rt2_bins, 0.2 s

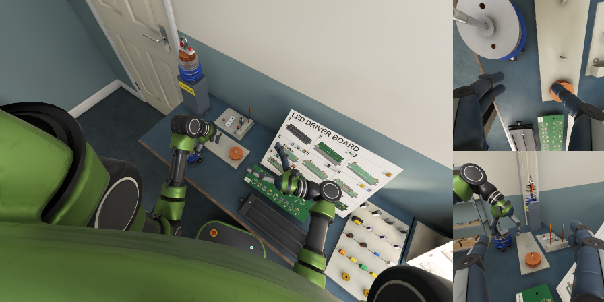R 417 -12 221, 53 85 0, 85 -53 0, 126, tips 0 -75 146, 12 74 147, -12 74 147. L 440 229 122, 0 1 -100, 85 -53 -1, 76, tips 0 47 145, 12 -47 147, -12 -46 147. Camera 91 21 848, 43 15 -89, 33 -94 0

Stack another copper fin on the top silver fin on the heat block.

0 128 128 128 128 128 128 0 128 128 128 128 128 128 128 128 128 144 99 115 128 128 128 100 128 128 128 128 128 128 128 128 128
